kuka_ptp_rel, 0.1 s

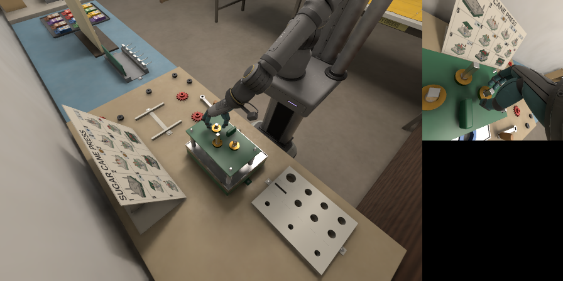R joints -52 28 -47 115 -24 26 77, 504 1 185, 0 0 -100, 71 -71 0, 34, tips 13 16 104, 18 62 106, 3 63 105. Torso joints 576. Base. Camera 804 285 718, -38 -40 -83, -71 70 -1

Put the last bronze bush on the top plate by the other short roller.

GRIP(26.6)
SET_thumb({thumb_x 0.0, thumb_y 1.9, thumb_z -0.9})
SET_index({index_x -0.5, index_y -0.1, index_z -0.9})
SET_middle({middle_x 0.0, middle_y 1.2, middle_z -0.4})
